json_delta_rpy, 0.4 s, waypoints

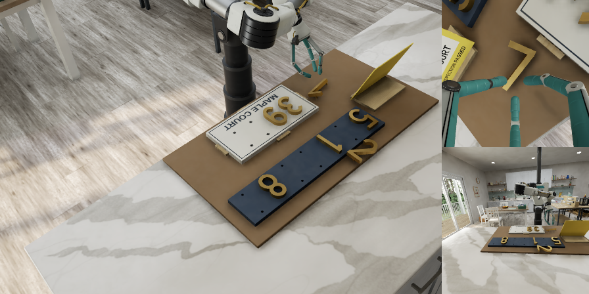R 341 85 82, 39 12 -91, -90 -13 -41, 32, tips 0 -22 199, 19 11 199, -20 11 199. Base. Camera 1265 -1029 1177, -57 40 -71, 65 75 -10

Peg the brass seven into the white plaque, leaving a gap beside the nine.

{"arm": {"position": {"x": 2.3, "y": -7.8, "z": -12.7}, "rotation": {"roll": 2.5, "pitch": -0.1, "yaw": -5.2}, "thumb": {"thumb_x": 0.0, "thumb_y": -0.4, "thumb_z": -0.4}, "index": {"index_x": 0.9, "index_y": 0.0, "index_z": -0.4}, "middle": {"middle_x": -0.1, "middle_y": 0.0, "middle_z": 0.0}}, "base": {"forward": 0.0, "left": -0.1, "turn_left": 0.0}}
